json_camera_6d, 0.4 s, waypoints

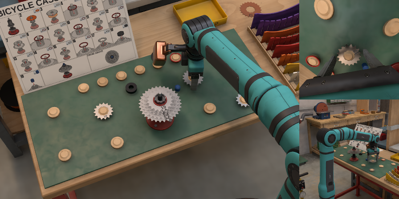R 150 -81 1385, 2 54 84, -2 84 -54, 84. Camera 1143, -2 -54 -84
{"arm": {"position": [0.150, -0.081, 1.385], "rotation": [1.000, 0.001, -0.028, -0.017, 0.840, -0.542], "gripper": 0.084}}

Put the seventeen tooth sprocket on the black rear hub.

{"arm": {"position": [0.150, -0.081, 1.385], "rotation": [1.000, 0.002, -0.027, -0.016, 0.841, -0.542], "gripper": 0.036}}
